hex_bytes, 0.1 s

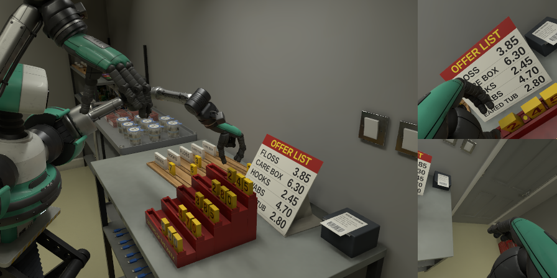R -174 161 620, 0 100 0, 99 0 -11, 96, tips 15 -12 123, 21 106 124, 4 106 125, -13 107 122, -28 104 102. L 64 433 1018, 0 100 0, -89 0 -46, 32, tips 15 -23 125, 23 -70 126, 6 -70 126, -10 -41 64, -22 -40 57. Base. Camera 660, 0 34 94, 100 1 0

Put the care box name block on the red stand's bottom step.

8008008008008008000008008008008008008008008008008008008008008008006FE7A882B800800800A9E800800800800800800800800800800800800800800800800800800
